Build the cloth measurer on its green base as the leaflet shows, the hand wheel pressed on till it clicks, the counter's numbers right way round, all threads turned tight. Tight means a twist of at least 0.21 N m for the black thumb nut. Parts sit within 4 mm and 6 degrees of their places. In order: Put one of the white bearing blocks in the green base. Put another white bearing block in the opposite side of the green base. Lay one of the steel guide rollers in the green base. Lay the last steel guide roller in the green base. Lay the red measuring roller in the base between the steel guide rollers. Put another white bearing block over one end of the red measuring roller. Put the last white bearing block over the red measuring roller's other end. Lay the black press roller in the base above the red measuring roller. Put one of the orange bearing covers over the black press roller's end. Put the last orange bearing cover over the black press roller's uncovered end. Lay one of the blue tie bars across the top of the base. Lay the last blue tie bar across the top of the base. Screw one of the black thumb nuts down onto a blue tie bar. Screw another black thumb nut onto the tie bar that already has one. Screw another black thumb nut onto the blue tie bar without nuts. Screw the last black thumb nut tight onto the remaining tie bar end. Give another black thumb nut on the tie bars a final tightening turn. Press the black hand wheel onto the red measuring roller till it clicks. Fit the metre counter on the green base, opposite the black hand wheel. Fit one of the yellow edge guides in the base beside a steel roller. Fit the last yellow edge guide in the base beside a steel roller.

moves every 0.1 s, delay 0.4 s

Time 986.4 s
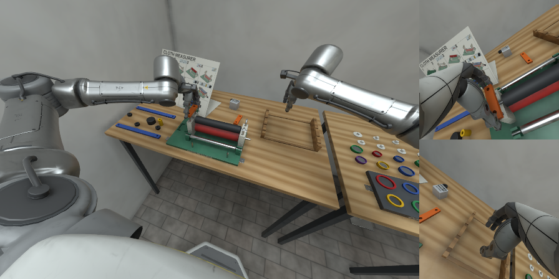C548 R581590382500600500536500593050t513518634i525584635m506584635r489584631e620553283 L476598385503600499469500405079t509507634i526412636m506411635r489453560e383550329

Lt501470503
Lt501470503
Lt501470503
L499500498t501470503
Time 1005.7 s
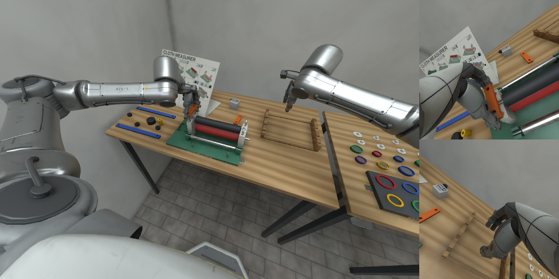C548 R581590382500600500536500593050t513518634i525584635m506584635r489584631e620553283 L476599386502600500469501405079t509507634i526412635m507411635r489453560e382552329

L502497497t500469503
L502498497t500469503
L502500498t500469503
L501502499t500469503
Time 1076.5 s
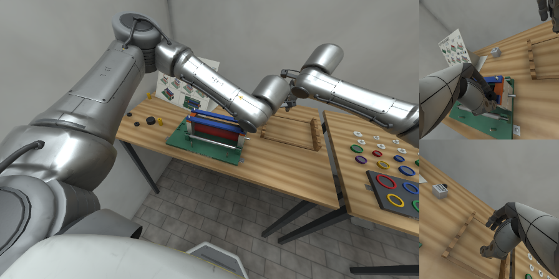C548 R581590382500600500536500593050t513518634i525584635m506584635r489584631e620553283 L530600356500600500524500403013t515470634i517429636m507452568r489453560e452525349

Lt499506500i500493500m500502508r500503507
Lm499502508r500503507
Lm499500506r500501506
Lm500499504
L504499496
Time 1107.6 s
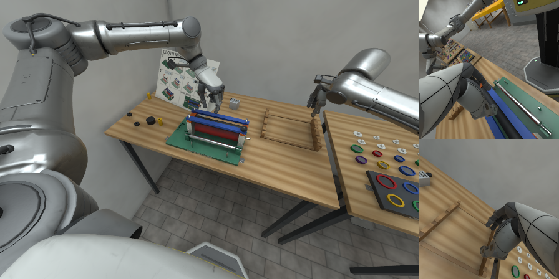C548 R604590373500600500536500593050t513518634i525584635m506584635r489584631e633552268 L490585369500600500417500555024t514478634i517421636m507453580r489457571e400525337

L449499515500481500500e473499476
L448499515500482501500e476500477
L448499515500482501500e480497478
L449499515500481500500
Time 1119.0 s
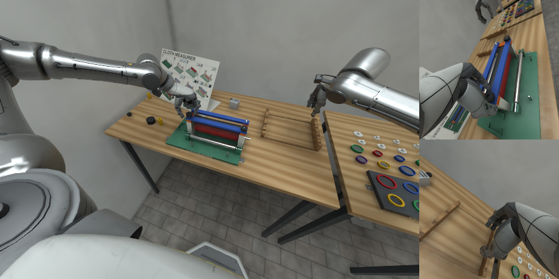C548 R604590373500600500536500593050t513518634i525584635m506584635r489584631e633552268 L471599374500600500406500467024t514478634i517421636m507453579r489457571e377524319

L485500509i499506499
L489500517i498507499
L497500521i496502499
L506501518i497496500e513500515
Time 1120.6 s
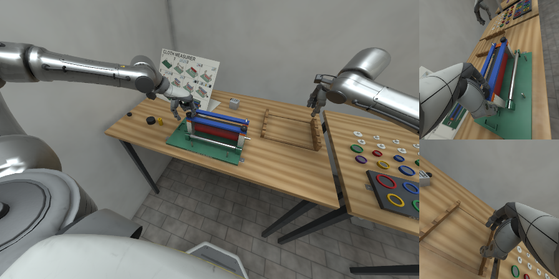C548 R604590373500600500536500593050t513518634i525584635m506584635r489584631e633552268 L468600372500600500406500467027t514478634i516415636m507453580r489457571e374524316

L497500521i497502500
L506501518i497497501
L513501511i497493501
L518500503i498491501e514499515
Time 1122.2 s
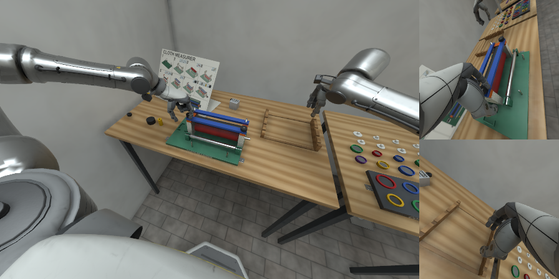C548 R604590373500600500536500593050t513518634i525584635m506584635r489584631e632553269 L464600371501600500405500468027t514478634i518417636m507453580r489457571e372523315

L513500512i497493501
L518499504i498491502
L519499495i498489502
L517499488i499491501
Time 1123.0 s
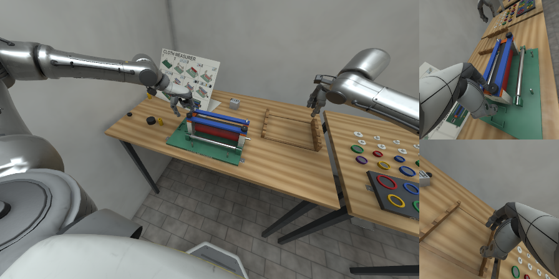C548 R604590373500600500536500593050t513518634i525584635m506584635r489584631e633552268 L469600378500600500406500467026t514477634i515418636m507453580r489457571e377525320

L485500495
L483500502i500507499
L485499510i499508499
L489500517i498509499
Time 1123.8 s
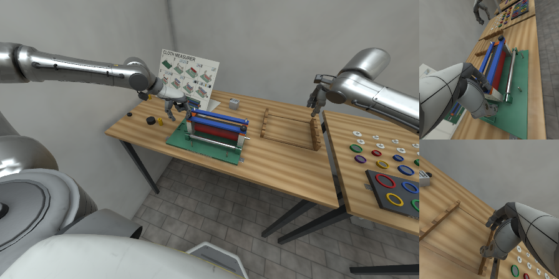C547 R604590374500600500536500593050t513518634i525584635m506584635r489584631e633553269 L462600375501600500405501468021t514478634i518428635m507453580r489457571e373523316

L519499495i498489501
L517499488i499490501
L511499482i499495501
L503498480i500499500
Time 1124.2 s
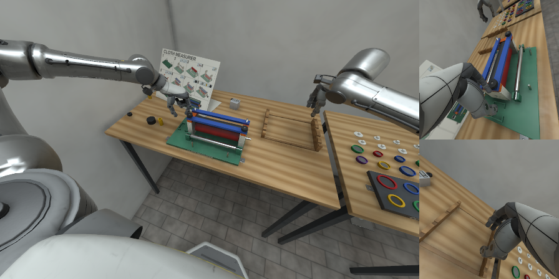C548 R604590373500600500536500593050t513518634i525584635m506584635r489584631e633552268 L466600380500600500406500467021t514477634i516428634m507453580r489457571e377524319

L494499483i501502500
L488500488i501505500
L485500495i501505500
L484500502i501508499
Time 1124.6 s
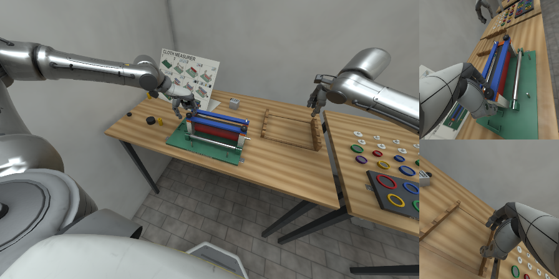C548 R604590373500600500536500593050t513518634i525584635m506584635r489584631e633552268 L470600374500600500406500467027t514478634i515416636m507453580r489457571e376524319

L485500510i500509499
L489500517i499509499
L496500521i497504499e510499511
L506501518i497497500
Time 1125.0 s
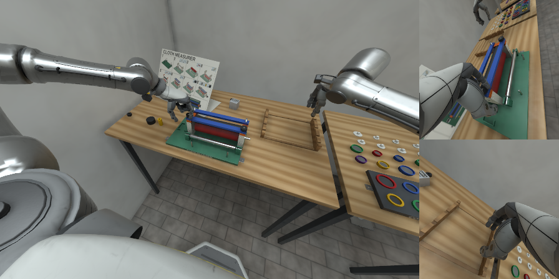C548 R604590373500600500536500593050t513518634i525584635m506584635r489584631e632552269 L465600371501600500405500468027t514478634i518417636m507453580r489457571e372523315

L513500512i497493501
L518499504i498490502
L519499495i498489502
L517499488i499490501
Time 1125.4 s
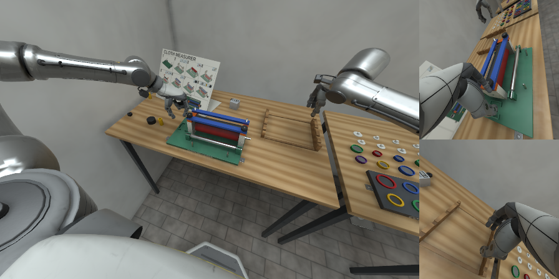C548 R604590373500600500536500593050t513518634i525584635m506584635r489584631e633552269 L463600378501600500405501467019t514478634i517431634m507453580r489457571e375523317

L511499488i500495500
hold
Li501502500
Li501503500
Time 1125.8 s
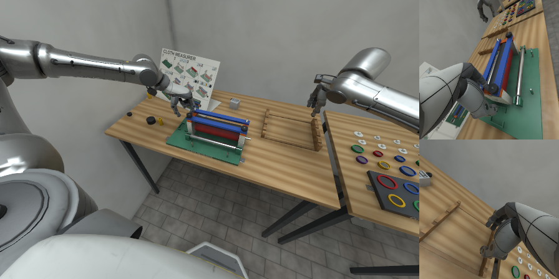C548 R604590373500600500536500593050t513518634i525584635m506584635r489584631e633552268 L469600378500600500406500467025t514477634i515419636m507453580r489457571e378523320

Li501503500
Li500502500
L500498495
L499498488
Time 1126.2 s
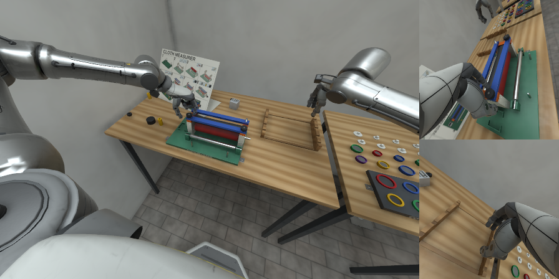C548 R604590373500600500536500593050t513518634i525584635m506584635r489584631e633552268 L470600377500600500406500467025t514478634i516419635m507453580r489457571e378524321

L496499484i500502500
L490500485i501504499
L485499491i501505499
L483499498i500507499
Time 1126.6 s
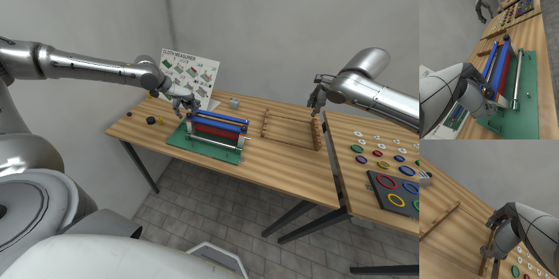C548 R604590373500600500536500593050t513518634i525584635m506584635r489584631e633552268 L470600375500600500406500467026t514478634i516418636m507453580r489457571e377523319

L484500506
L487500513i498507499
L493500518
L502500519i498497501
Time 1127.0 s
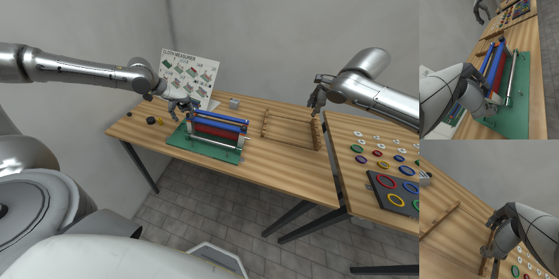C548 R604590373500600500536500593050t513518634i525584635m506584635r489584631e633552269 L465600371501600500405500468026t514478634i518419636m507453580r489457571e373523315

L510500514i498495501
L516499507i498491502e514499515
L519499499i499492501
L518498491i499489501
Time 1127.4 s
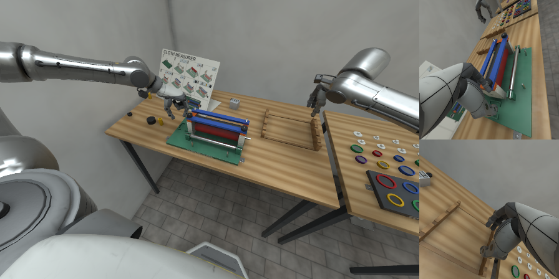C548 R604590373500600500536500593050t513518634i525584635m506584635r489584631e633552269 L463600378501600500405501467020t514478634i517430634m507453580r489457571e375524317

L516499487i499487501
L514499487i499484502
Li499482502
Li500485501
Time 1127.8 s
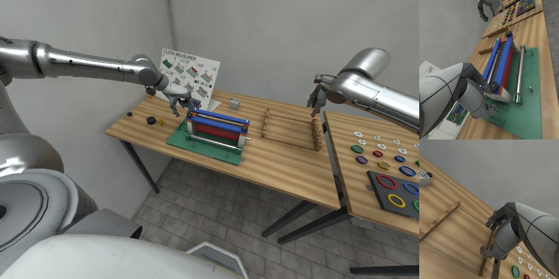C548 R604590373500600500536500593050t513518634i525584635m506584635r489584631e633552268 L467600380500600500406500466020t514477634i516431634m507453580r489457571e378523319

Li501499500
Li501506500
Li500508499
L498500501i500506499
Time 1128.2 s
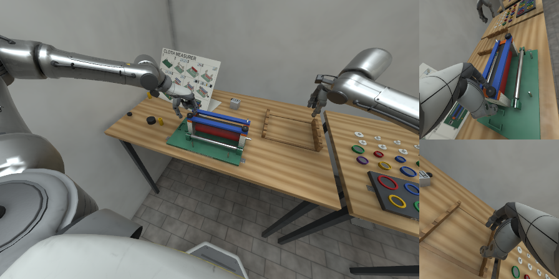C548 R604590373500600500536500593050t513518634i525584635m506584635r489584631e633552268 L470600377500600500406500467028t514477634i515413636m507453580r489457571e378523320

L498500500
L497500500i500503500
Li500504500
Li500505500
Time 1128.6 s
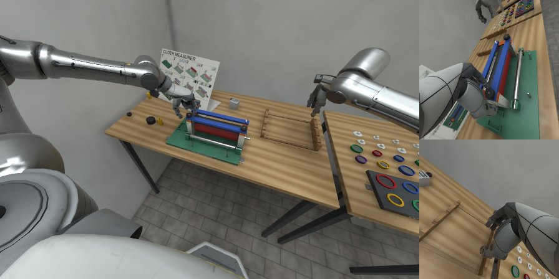C548 R604590373500600500536500593050t513518634i525584635m506584635r489584631e633552268 L470601377500600500406500467026t514478634i516419635m507453580r489457571e378523320

Li500506500
Li501507500
Li501507499
L503499500i501508499
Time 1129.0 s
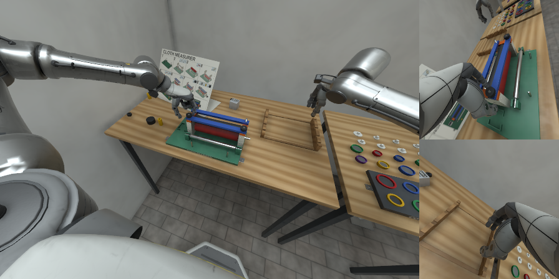C548 R604590373500600500536500593050t513518634i525584635m506584635r489584631e633552268 L469601378500600500406500467026t514478634i516418636m507453580r489457571e378523320

L507499501500499501500
L506499501500488501500i501507499
L503499499500473501500
L501499497500465500500i500498500e494513499
L501499497501458499500i499496500e497523504
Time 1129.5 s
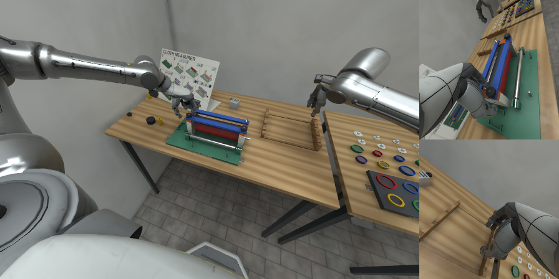C548 R604590373500600500536500593050t513518634i525584635m506584635r489584631e633552268 L470601378500600500406500467024t514478634i516422636m507453580r489457571e379524322

L500500499501451499500
L501500500501447500500i499498500
L502499500501449500500
L502498499501467500500
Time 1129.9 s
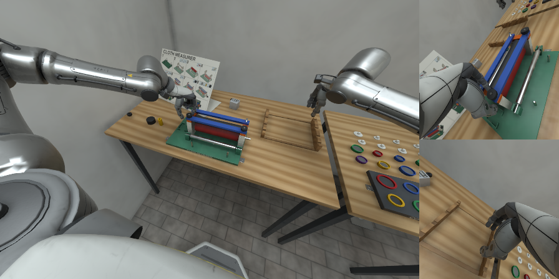C548 R604590373500600500536500593050t513518634i525584635m506584635r489584631e633552268 L471601378499600499427498432022t514477634i517425635m507453580r489457571e377528321

L500498498501488501500
hold
Lt500498500
Lt501495500i500504500
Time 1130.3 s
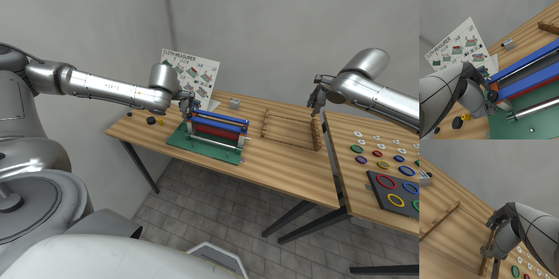C548 R604590373500600500536500593050t513518634i525584635m506584635r489584631e633552268 L471601379501600500492500400024t514477634i516422635m507453580r489457571e384534329

L501500499t501495500
Lt501495500
Lt501496500i500504500
Lt500501500
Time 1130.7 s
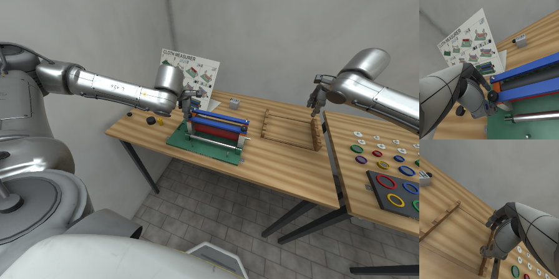C548 R604590373500600500536500593050t513518634i525584635m506584635r489584631e633552268 L471601379500600500496500400023t514476634i516422635m507453580r489457571e385534329

Li500504500
Li500504500
Li500504500
Li500504500
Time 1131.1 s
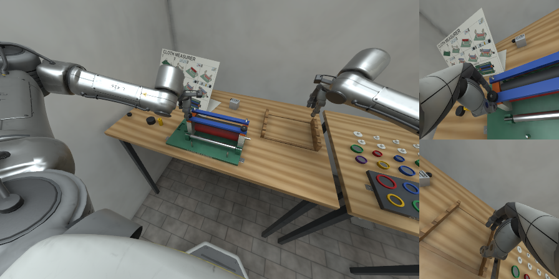C548 R604590373500600500536500593050t513518634i525584635m506584635r489584631e633552268 L471601379500600500496500400016t515472634i516427635m507453580r489457571e384534329

Li500504500
Li501504500
Lt500495499i500504499
Lt502482496i503516495m500500498r500499498
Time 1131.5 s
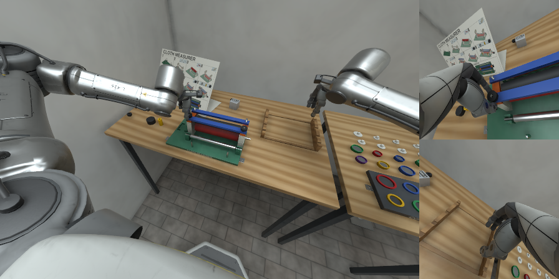C548 R604590373500600500536500593050t513518634i525584635m506584635r489584631e633552268 L471601379500600500496500400015t515474634i516431635m507453580r489457571e384534329

Lt503468489i505529486m500500496r500500497
Lt505459482i508538478r500500497
L501499499500501500500t505460482m500500497r500500497
L502498498500511500500t505460482i507539478m500500497r500500497
L502498498500522500500t505460482i507537479m500500497r500500497
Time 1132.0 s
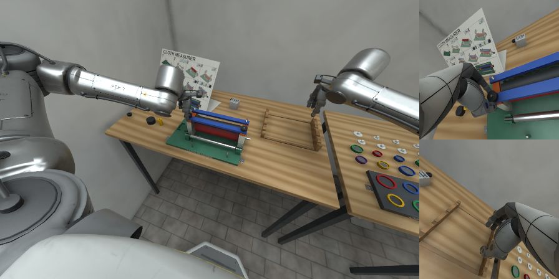C548 R604590373500600500536500593050t513518634i525584635m506584635r489584631e633552268 L471601379500600500496500400011t515471634i517434635m507453579r489456570e384534329

L502498498500528500500t505461482m500500497r500500497
L503498497500530499500t504462483m500500497r500499497
L504498497500530499500t504464483i508538479m500500497r500499497
L504497496500530499500t504465484i508538479m500500497r500499497
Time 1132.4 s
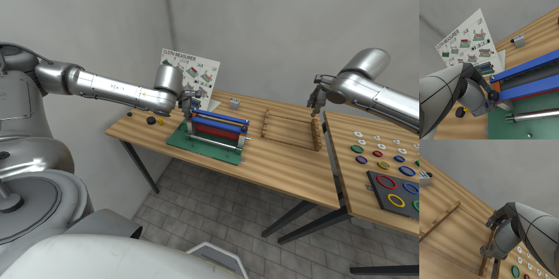C548 R604590373500600500536500593050t513518634i525584635m506584635r489584631e633552268 L471601379500600500485500401007t516468633i517436634m507453574r489456566e382533326

L504498496500530499500t503465484m500499497r500499498
L505498494500530499500t504467484i508537479
L506497492500530499500t503469484r500498499e505489502
L506497492499530500500t503470485e510490507
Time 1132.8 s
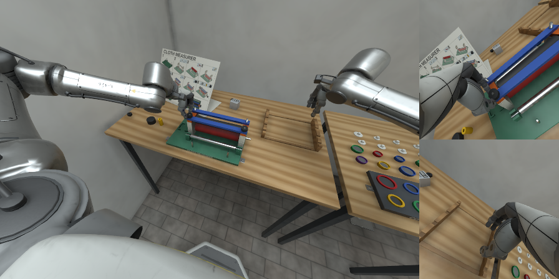C548 R604590373500600500536500593050t513518634i525584635m506584635r489584631e633552268 L471601379499600500445499416005t516465633i517435635m507453570r489455562e377531321

L506497491499530500500t503471485
L506497490499530500500t503470485i508538479
L506497487499531500500t503473486
L505497485499531500500t502475487
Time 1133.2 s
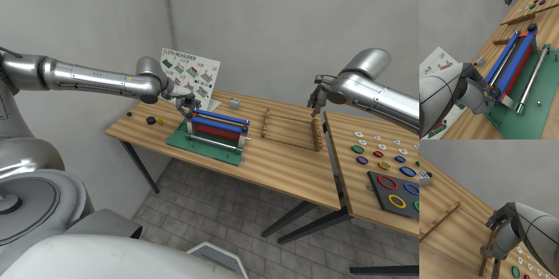C548 R604590372500600500536500593050t513518634i525584635m506584635r489584631e634552267 L470602379499600501415500448000t517458631i517438634m507452568r489454560e378527320

L505497484499530500500t502474486i507534479
L505498484498530500500t502473486
L505499484498531501500t503474486i508534479
L504500483498532501500t503473486i508535478e523511520
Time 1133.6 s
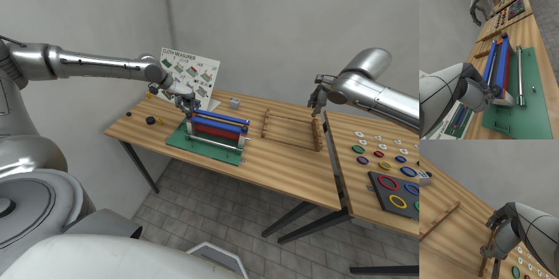C548 R604590372500600500536500593050t513518634i525584635m506584635r489584631e634552265 L471601380500600501401500489000t519452629i518445633m507452568r489453560e381528323

L503500482499532501500t503472485
L503500481499530502500t498508504i499497501m499501512r500504511
L501500480498521502500t499504504i500499502
Lt500501503r500502509
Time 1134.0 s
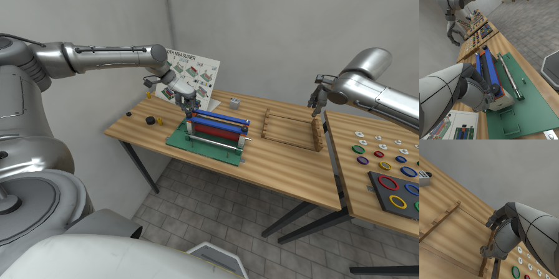C548 R604590372500600500536500593050t513518634i525584635m506584635r489584631e634552265 L471601380501600502405500531000t518452630i518445634m507452568r489453560e388532329

Lt501494500m500500503
Lt501490497i499497501
L498496495500500500500t503473490i502513494m500500498r500500498 B500500500
Lt505460480i506527483m500500496r500500497
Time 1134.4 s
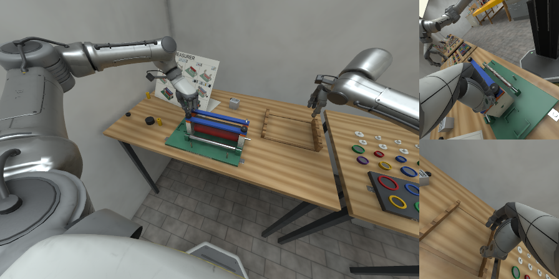C548 R603591371500600499536501593050t513518634i525584635m506584635r489584631e633552264 L472601380501600502420499560000t516462635i519450633m506453579r489457570e393535333

Lt510457476i508534477r500500497
Li508533477m500500497r500500497
L500499493t509459476i508532477m500500497r500500497
L500498493t509461477i508530479
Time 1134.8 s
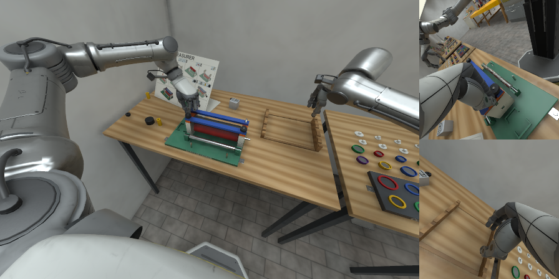C548 R603590372500600500536500593050t513518634i525584635m506584635r489584631e633552266 L472601382501600502420499560000t517460635i519450634m506453579r489457570e394535335

L500492494t505476487i504514490m501500500r499500500
L500486494t500503497i500485501m500500504r500500504
L500484494500500500500t497521500i498467504m500500506r500500505
L501486495t496522501i498467504
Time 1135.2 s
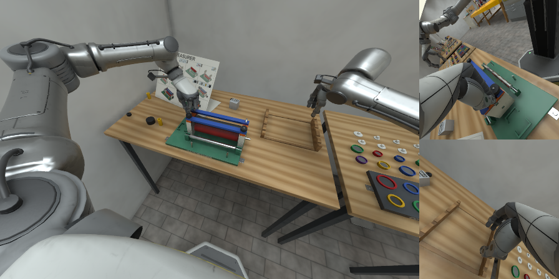C548 R604590372500600500536500593050t513518634i525584635m506584635r489584631e633552267 L472601382501600502420499560000t517460635i519451633m506453574r489457566e395535336

L501492499t497517501
Lt499505500i499494500
Lt500500501i499500500
Li499502500
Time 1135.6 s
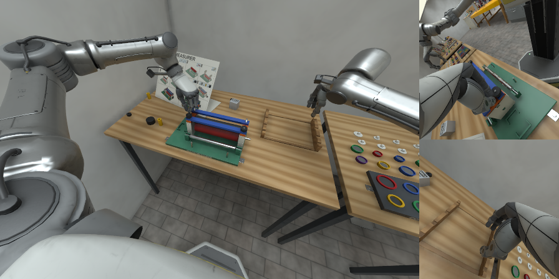C548 R604590373500600500536500593050t513518634i525584635m506584635r489584631e633552268 L472596382501600502420499560014t515471633i518429636m507453579r489457570e394534336

Lt500498500i500502500
Li500502500
L501499498t500498500i500502500
L502498497t500499500
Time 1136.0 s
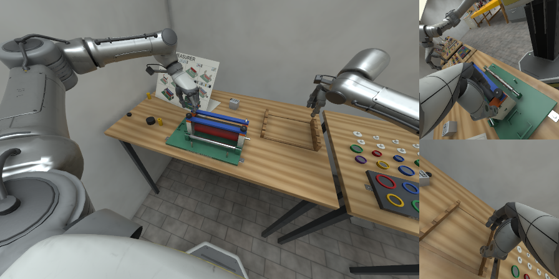C548 R604590373500600500536500593050t513518634i525584635m506584635r489584631e633552268 L472595382500600502420499560029t513481634i516417636m507453580r489457571e395534336

L503497496
L503497496i500501500
L502498497
hold
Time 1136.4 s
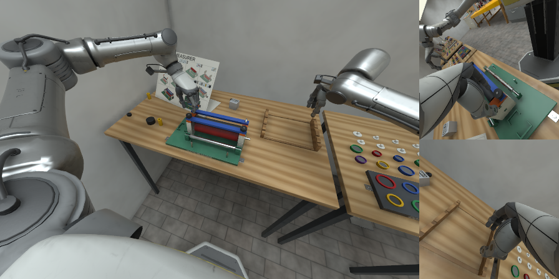C548 R604590373500600500536500593050t513518634i525584635m506584635r489584631e633553268 L472595382500600502420499560026t514479634i516419636m507453580r489457571e395534337

hold
Lt500499500
L500500498
L498504493499500500500
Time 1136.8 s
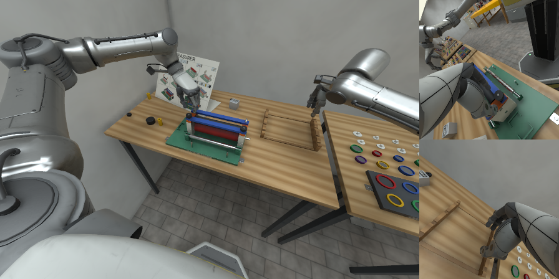C548 R604590373500600500536500593050t513518634i525584635m506584635r489584631e633553268 L473594381500600502420499560025t514478634i516420636m507453580r489457571e395533336

L496509488498500500500
L497513491
L499514496e503505503
L500509499
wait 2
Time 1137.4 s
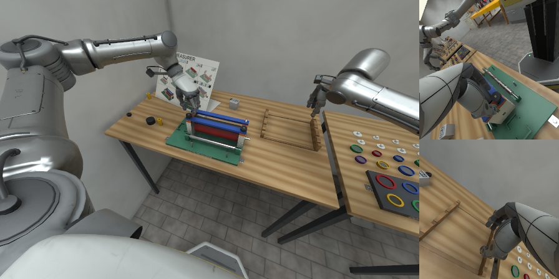C548 R604590373500600500536500593050t513518634i525584635m506584635r489584631e633553268 L472597378500600500420500560025t514477634i516420636m507453580r489457571e393535336

R500499498 Li500501499
hold
hold
L501499498
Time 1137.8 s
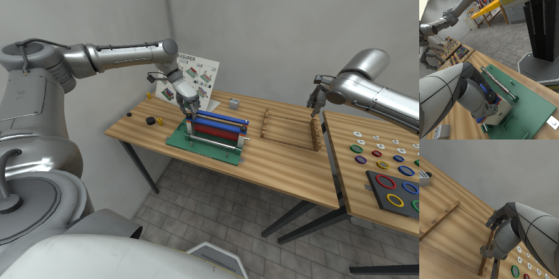C548 R604590373500600500536500593050t513518634i525584635m506584635r489584631e633553268 L472601378500600500420500561024t514477634i517420636m507453580r489457571e393535336

L500499498500496501500
L500499498500477501500
L500499499500458500500
L499499498500451500500e473484476
L499499498501452500500
L501499498501468499500
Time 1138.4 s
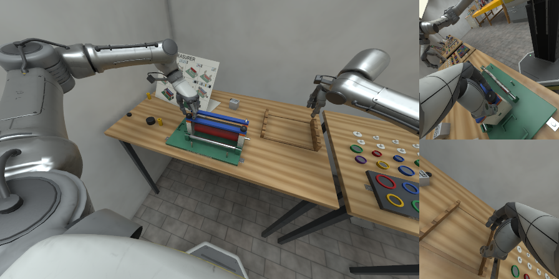C548 R604591373500600500536500593050t513518634i525584635m506584635r489584631e632553268 L472601378499600500412499548024t514477634i517421635m507453580r489457571e390534333

L502499498501488498500i499500501
hold
hold
Lt500496500i500504499
